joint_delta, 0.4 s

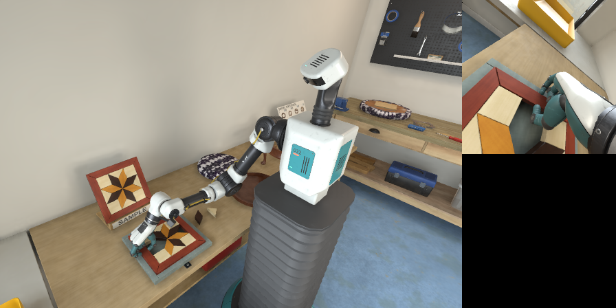R joints 11 22 85 25 -58 -1, 506 -369 21, 1 4 -100, 100 -1 0, 15, tips 17 26 107, 18 67 108, 7 45 63, -10 43 56, -22 42 50. Torso joints 383. Base. Camera 781 324 884, -64 -60 -48, -71 70 7

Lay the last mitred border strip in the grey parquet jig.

R499499499499501499503t499499500i499503500m500500502r500499501l500499501 B500500500
